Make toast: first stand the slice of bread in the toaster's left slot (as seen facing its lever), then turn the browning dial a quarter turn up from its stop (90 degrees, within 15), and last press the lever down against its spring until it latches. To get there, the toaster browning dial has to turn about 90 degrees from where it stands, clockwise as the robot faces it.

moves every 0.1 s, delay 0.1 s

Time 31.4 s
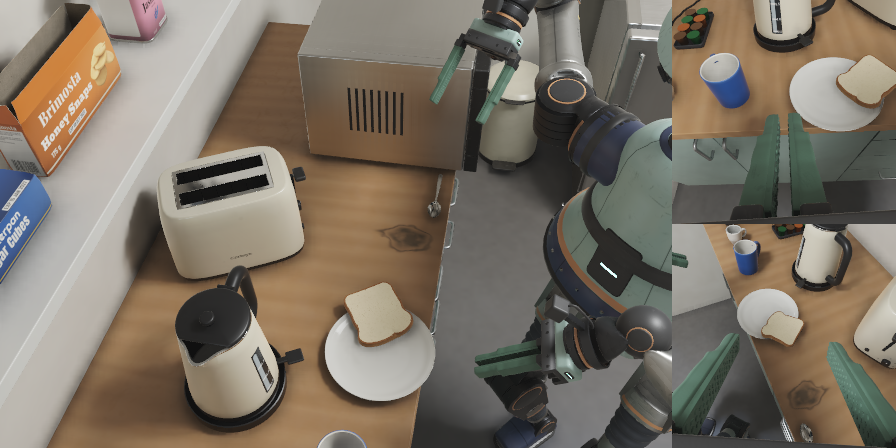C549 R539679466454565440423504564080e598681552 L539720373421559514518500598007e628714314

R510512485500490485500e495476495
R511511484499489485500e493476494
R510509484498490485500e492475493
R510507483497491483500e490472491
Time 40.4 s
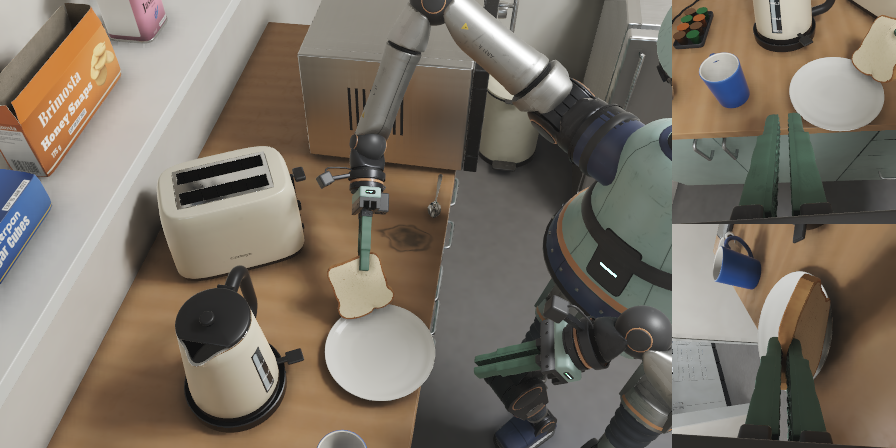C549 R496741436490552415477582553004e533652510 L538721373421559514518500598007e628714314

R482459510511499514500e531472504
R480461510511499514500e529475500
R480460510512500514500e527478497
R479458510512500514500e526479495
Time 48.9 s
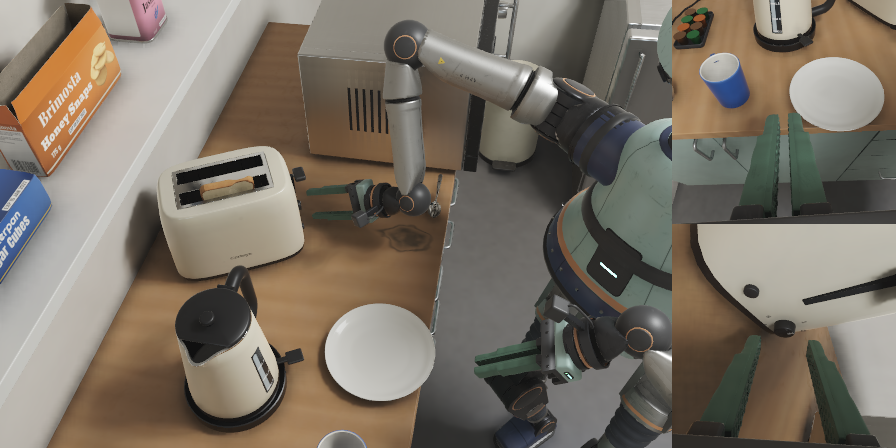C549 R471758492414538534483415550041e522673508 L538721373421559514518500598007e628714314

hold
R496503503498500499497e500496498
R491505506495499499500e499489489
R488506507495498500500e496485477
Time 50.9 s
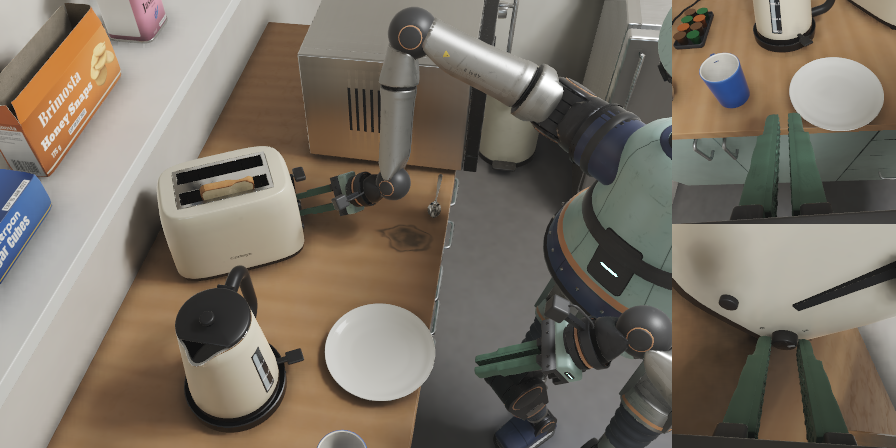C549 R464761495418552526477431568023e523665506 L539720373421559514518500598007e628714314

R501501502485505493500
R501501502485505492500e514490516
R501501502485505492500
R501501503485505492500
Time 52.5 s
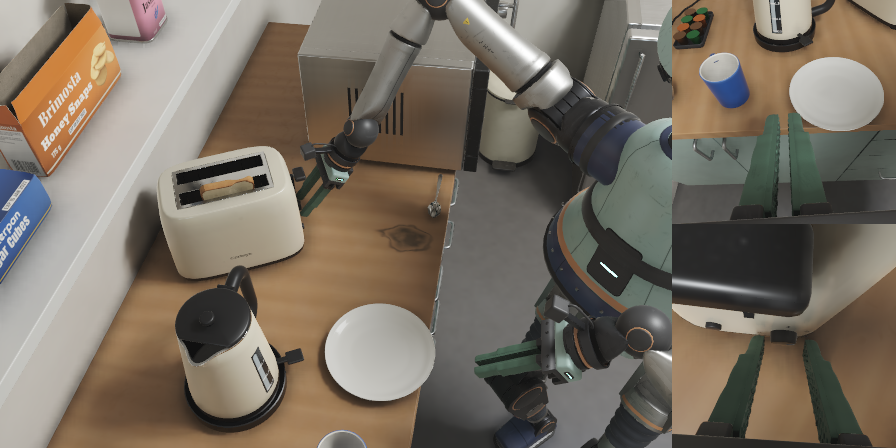C549 R465762495443582495475488596038e536654517 L539721373421559514518500598007e628714314

R499500501513498508500
R499500502514498509500
R499499501515498509500e490510495
R499499500516497509500
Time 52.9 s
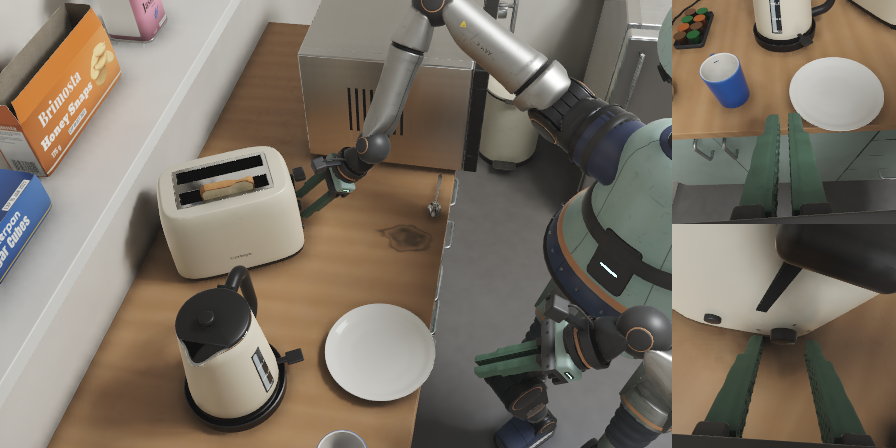C549 R465762495433574509476466591038e535659519 L539720373421559514518500598007e628714314

R498499500516496509500
R499499501515496509500e486510486
R499499501516496509500
R499500500515496507497
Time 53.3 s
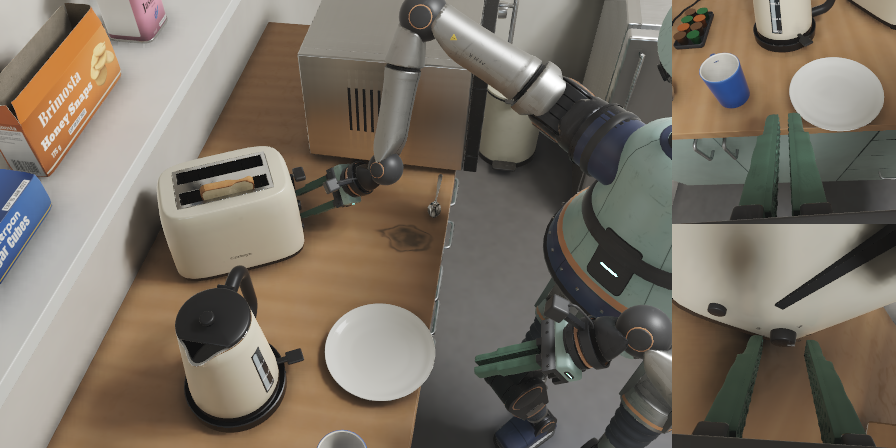C549 R465761496423560522477442578038e529663514 L539720373421559514518500598007e628714314

R498500500514496506500
R498499500512496506500
R499499500507497503500
hold
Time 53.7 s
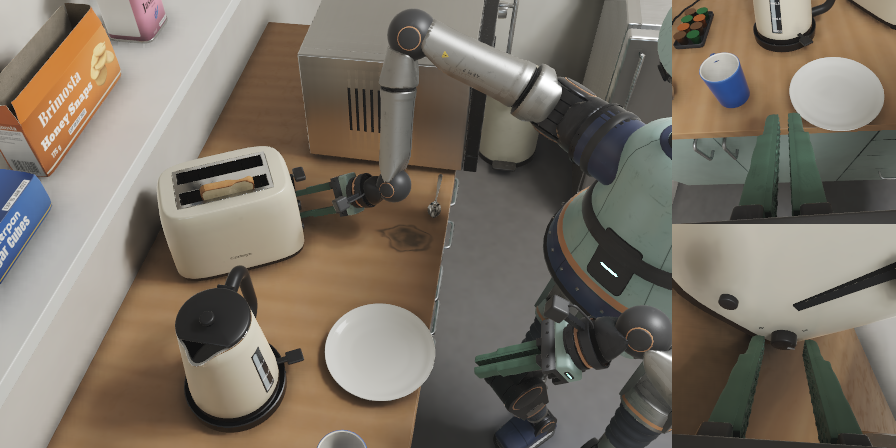C549 R464761496417548528479426564035e523667507 L539721373421559514518500598007e628714314

R500500501500500500500
R500500501500500500480
hold
hold
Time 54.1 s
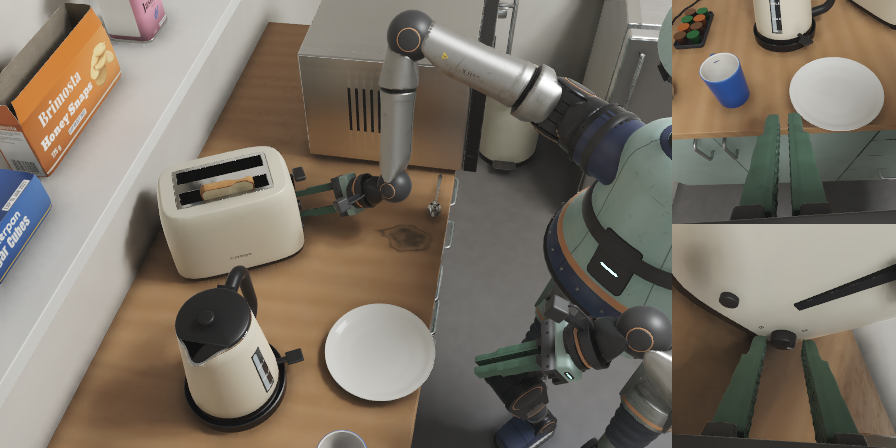C549 R464761496416547528479426563027e523667506 L539721373421559514518500598007e628714314

R500500500
R500500500499501500500
R500500500494502498500e504495504
R500500500490504496500
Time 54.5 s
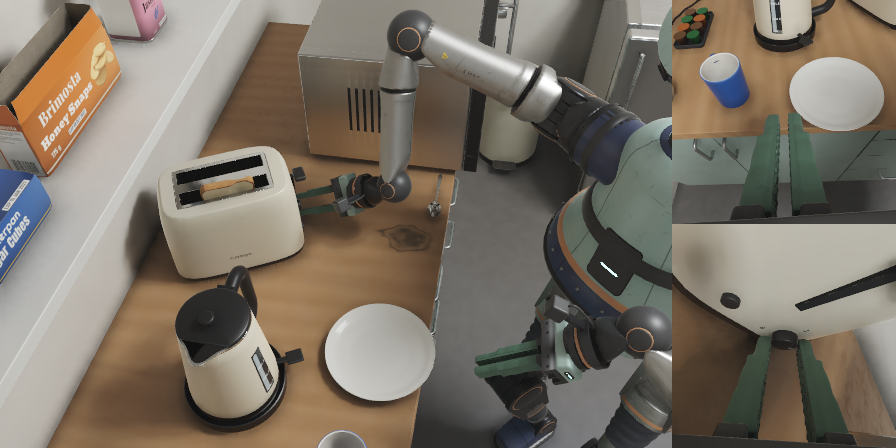C549 R464761496417549527479427565023e523667506 L539721373421559514518500598007e628714314

R501500500487505494500
R501500500486505493500
R501500500485504493500e514492517
R501500500484504493500
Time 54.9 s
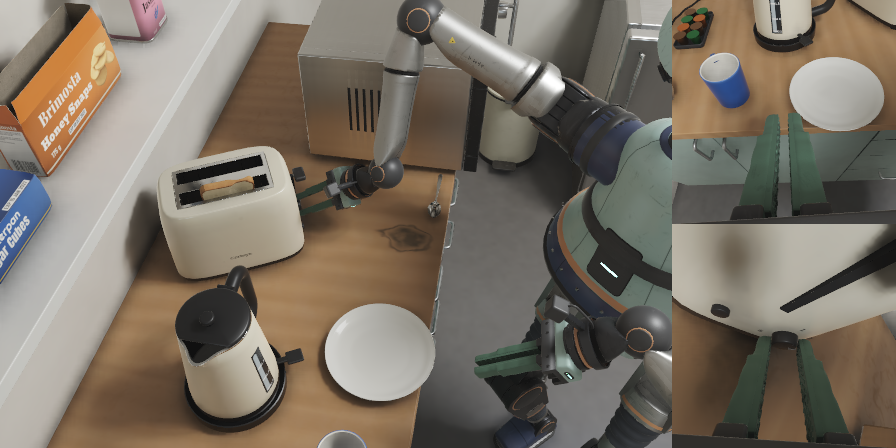C549 R464762495424562521476444579023e528663513 L539721373421559514518500598007e628714314

R501500501484505492500
R502501501485505491500e511490508
R502501501486504491500
R502501501486503492500
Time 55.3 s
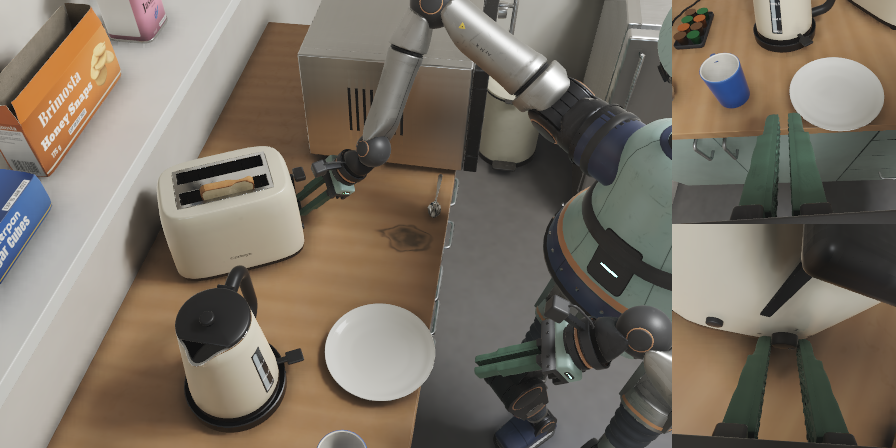C549 R464762494434575507475469592023e534659519 L539720373421559514518500598007e628714314

R502501501487503492500
R502501501489503493500
R502501501494502496500
R502501502499501498500
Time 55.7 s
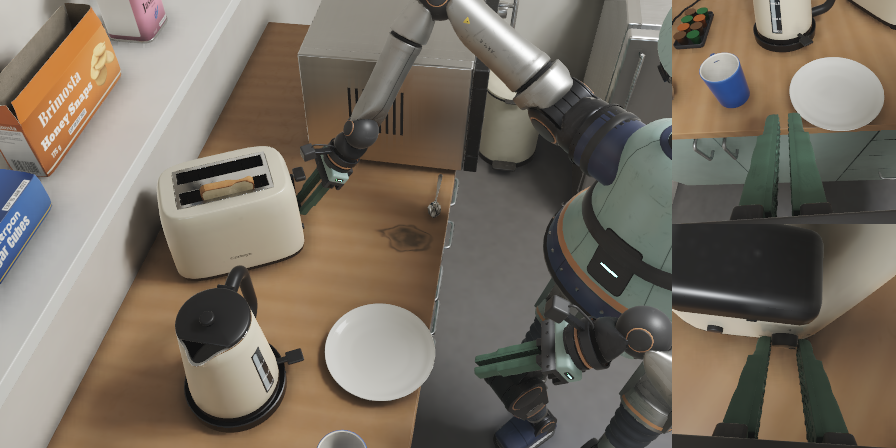C549 R465762494443582494475490596023e536656519 L539721373421559514518500598007e628714314

hold
hold
R502501502501500500515
hold
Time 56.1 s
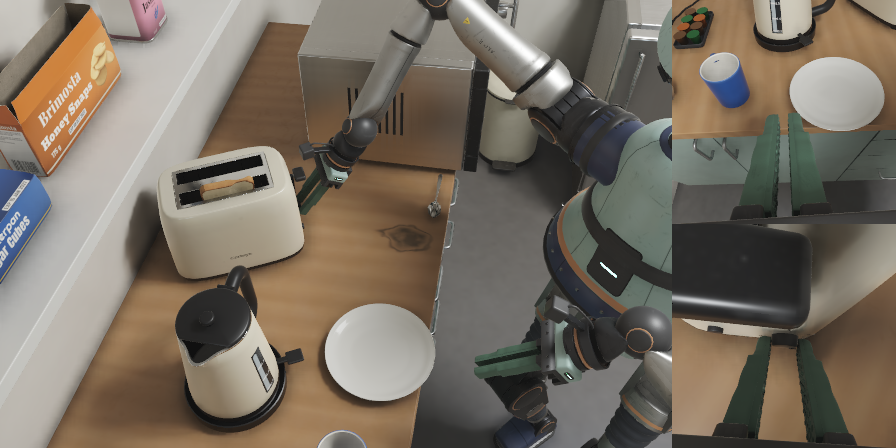C549 R465762494444582494475490596024e536655518 L539721373421559514518500598007e628714314

hold
hold
R501499500500500500503
R506491500e505489495
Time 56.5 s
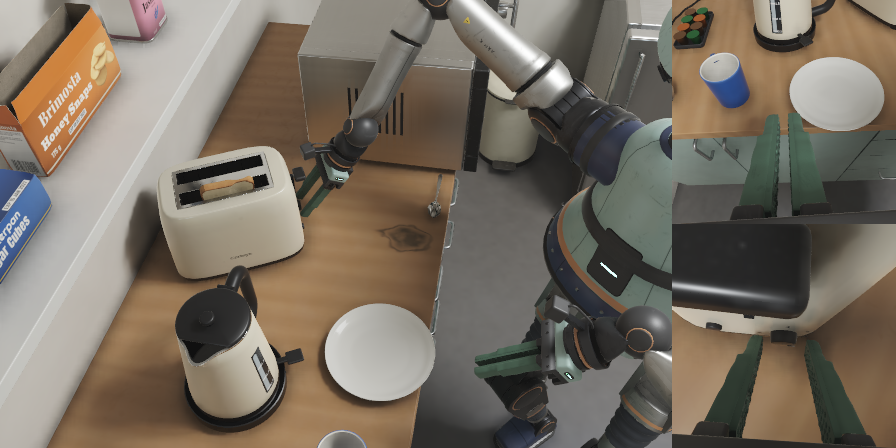C549 R465762494444582494475490596041e536655518 L539721373421559514518500598007e628714314

R511481500500501500493e512480495
R515469496499506502500e520476499
R516461493497510505487e528478507
R516457491496513506500e532485515
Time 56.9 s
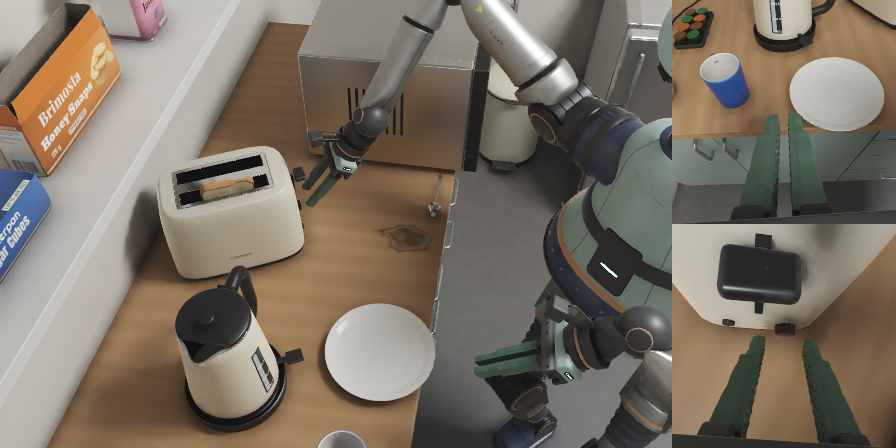C549 R470751493441581496481491598030e542648518 L538721373421559514518500598007e628714314

R515456490496514506489e531492519
R514455488496514506500e529498521
R510458490497513505493e521504519
R493467495497511505500e506504508
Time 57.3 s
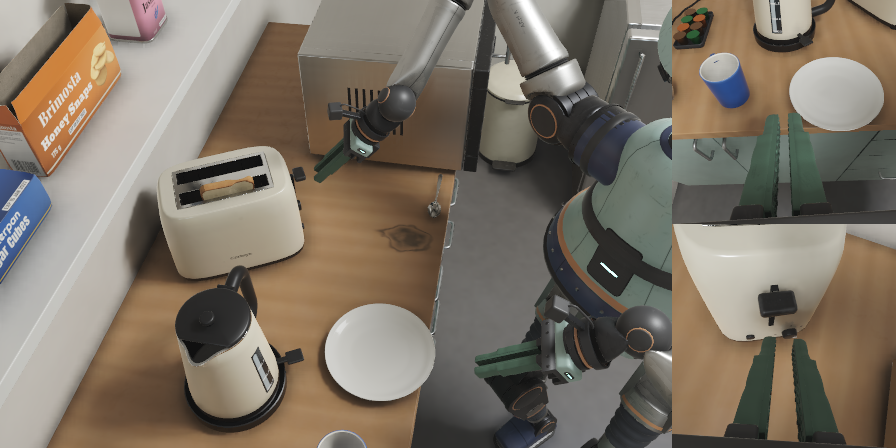C549 R477732489434575504502497600010e556644526 L539721373421559514518500598007e628714314

R476479499497508504500e492503498
R474499501499505502500
R482515502500502501500
R491522502
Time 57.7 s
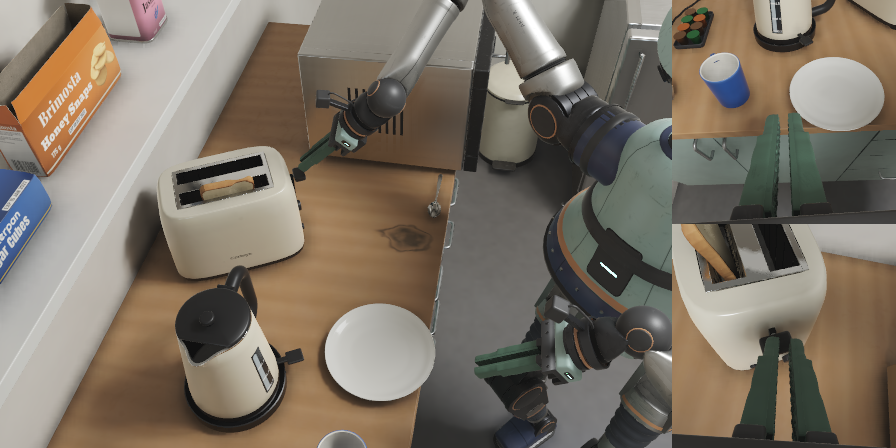C549 R469726488432572509513499599009e554646527 L539721373421559514518500598007e628714314

R498525500
R500527500e486518504
R500528500e487518503
R500527500e488519504
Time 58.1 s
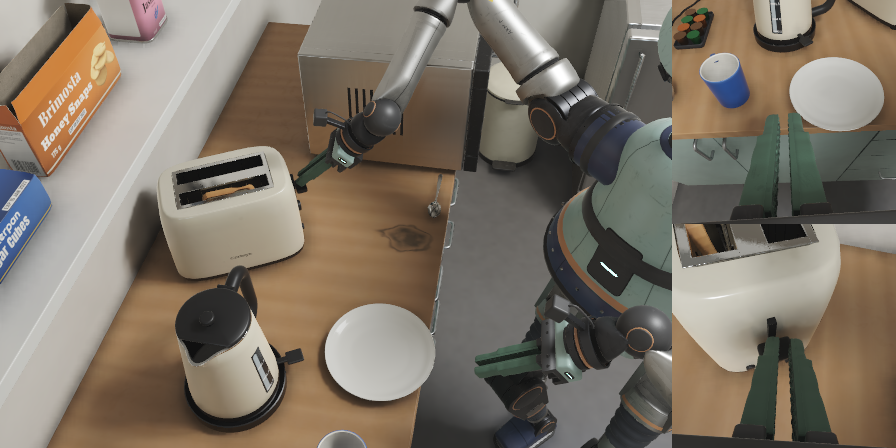C549 R467737488431572509513500599009e547653529 L539720373421559514518500598007e628714314

R500524500e490519504
R500515500e494511502
hold
hold
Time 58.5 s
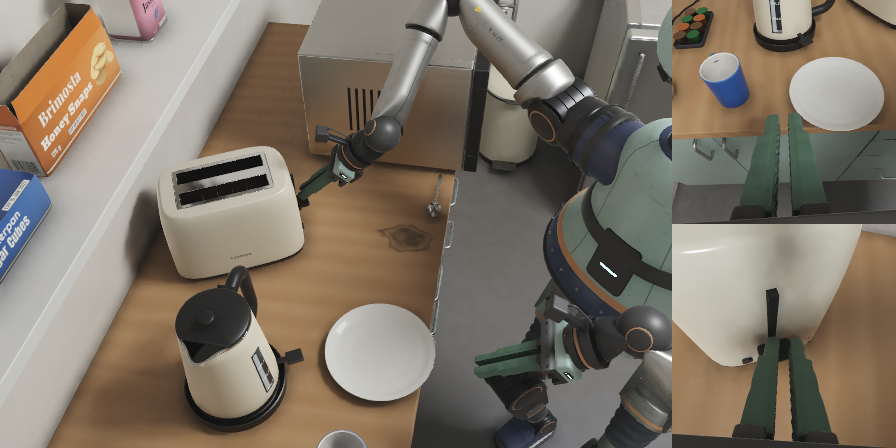C549 R467746489431572510513500599009e543661530 L538721373421559514518500598007e628714314

hold
R500500500
R502498500
R508492498
R514485495500501500513
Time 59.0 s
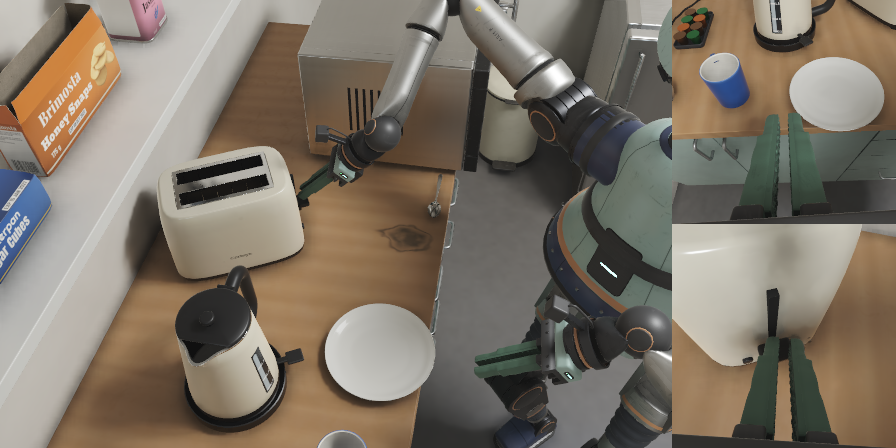C549 R468745489431572509513500599009e543660530 L539721373421559514518500598007e628714314

R518478487500504500500e506483493
R520473479500506500523e502480487
R520472474500507500500e498480482
R519471473500508500520e497478478
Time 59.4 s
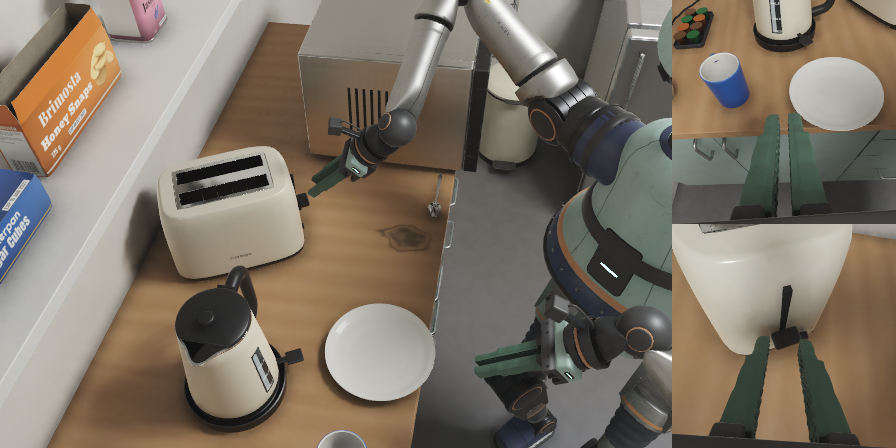C549 R475736483432572513518500598030e546654527 L539721373421559514518500598007e628714314

R519472473500508500500e498477476
R519473474500507500516e499482478
R517476477500506500500e497489484
R513480482500505500500e495496490
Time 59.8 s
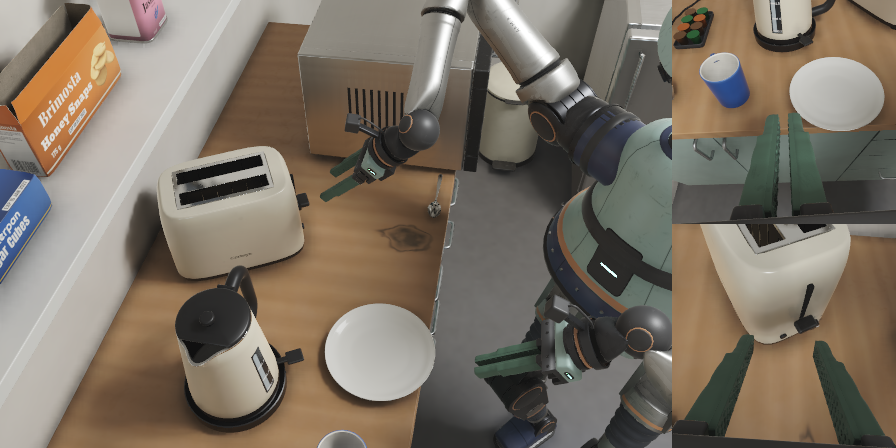C549 R484723471433572521529500596059e545645517 L539721373421559514518500598007e628714314

R506490491e496500496
hold
R500500500
hold
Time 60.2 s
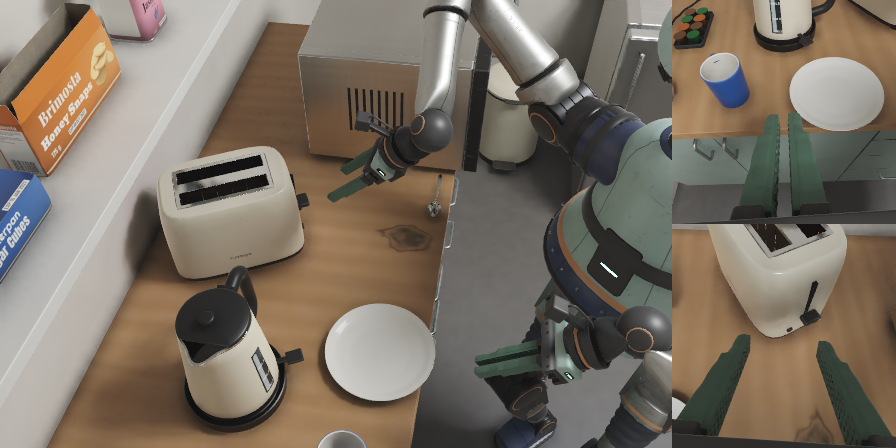C549 R487718467434572524534500594060e544644514 L539721373421559514518500598007e628714314

hold
hold
hold
hold
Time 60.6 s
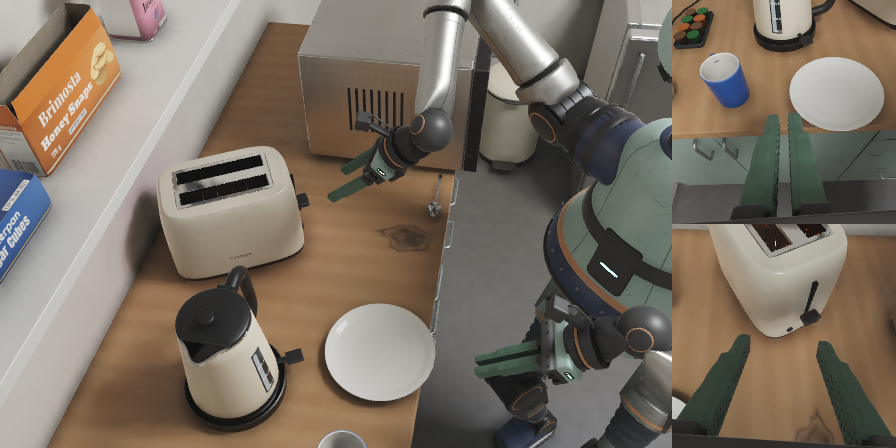C549 R487718467434572523534500594060e544643514 L539721373421559514518500598007e628714314

hold
hold
hold
hold
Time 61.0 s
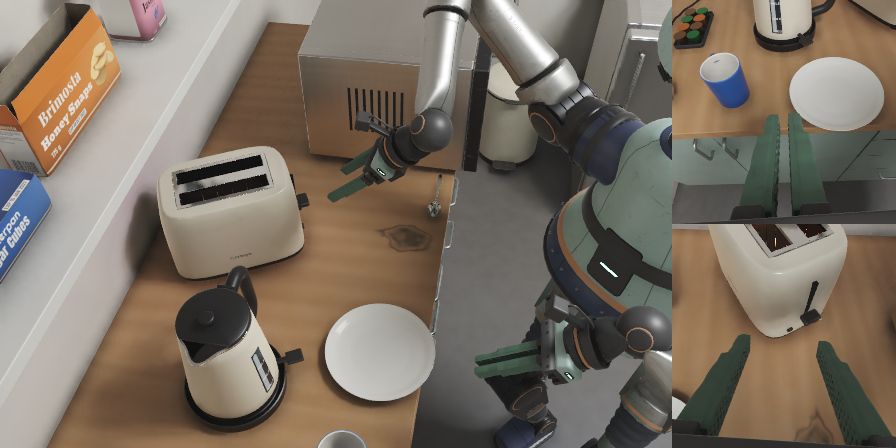C549 R487718467434572523533500594060e544643514 L539721373421559514518500598007e628714314

done
